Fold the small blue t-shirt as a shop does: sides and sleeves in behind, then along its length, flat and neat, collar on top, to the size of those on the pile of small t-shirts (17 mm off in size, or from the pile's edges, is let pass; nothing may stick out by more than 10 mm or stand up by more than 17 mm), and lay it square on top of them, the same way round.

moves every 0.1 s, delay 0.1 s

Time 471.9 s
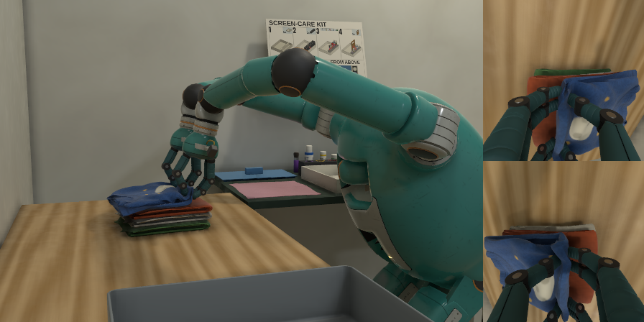C508 R458566599480597486590524536004t500490643i512510645m488511646e497506676 L469567573476597495411476462005t500513644i512490645m488490645e526495516

R505500502 L504499502
R505500502 L504500502
R505500502 L505500502
R505500502 L504500502
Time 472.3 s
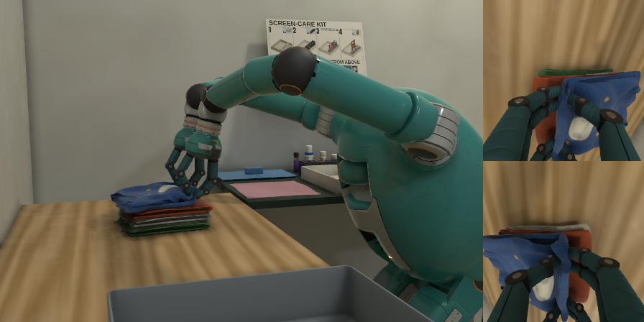C508 R460566600480597486590524536004t500490643i512510645m488511646e498506678 L471567573476597495411476462005t500513644i512490645m488490645e526495516

R506500502 L504500502
R505500503 L504500502
R503500502 L503500501
hold
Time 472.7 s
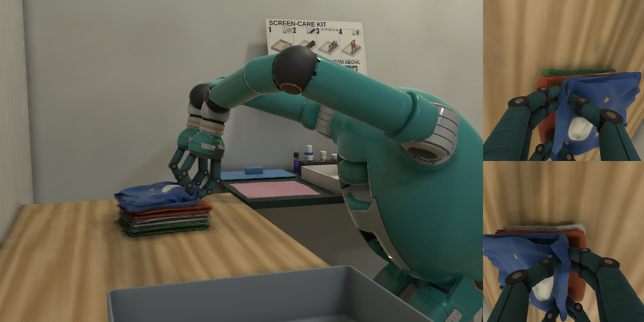C508 R462567601480597486590524536004t500490643i512510645m488511646e499505679 L473567574476597495411476462005t500513644i512490645m488490645e526494516

hold
hold
R502500501t500510496i500492497m500492497 L502500500t500489495i500508497m500508497
R503500502t500502499i500498499m500498499e502496502 L503500501t500496498i500501499m500502499
R503500502t500494501i500505501m500504500 L503500502t500504501i500494501m500495501
